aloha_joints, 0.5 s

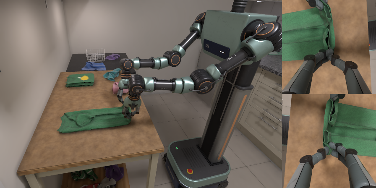R joints 41 -11 53 7 -88 -3, 632 -69 63, 7 27 -96, 98 16 12, 0, tips 0 -6 146, 12 7 148, -12 12 145. L joints 41 -11 52 7 -88 -4, 632 73 63, 6 -27 -96, -98 18 -11, 0, tips 0 2 144, 12 3 144, -12 -7 146. Torso joints 748. Base. Camera 793 796 632, -25 -83 -50, -96 26 5
[0.718, -0.188, 0.908, 0.127, -1.536, -0.077, 0.00, 0.000, 0.002, 0.144, 0.012, 0.003, 0.144, -0.012, -0.007, 0.146, 0.711, -0.197, 0.917, 0.116, -1.529, -0.057, 0.00, 0.000, -0.006, 0.146, 0.012, 0.007, 0.148, -0.012, 0.012, 0.145, 0.748, 0.000, 0.000, 0.000]

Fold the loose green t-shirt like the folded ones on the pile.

[0.764, -0.184, 0.864, 0.136, -1.535, -0.073, 0.00, 0.000, -0.021, 0.128, 0.012, 0.019, 0.134, -0.012, 0.016, 0.135, 0.752, -0.191, 0.881, 0.125, -1.529, -0.052, 0.00, 0.000, 0.007, 0.139, 0.012, -0.008, 0.142, -0.012, 0.007, 0.144, 0.748, 0.000, 0.000, 0.000]
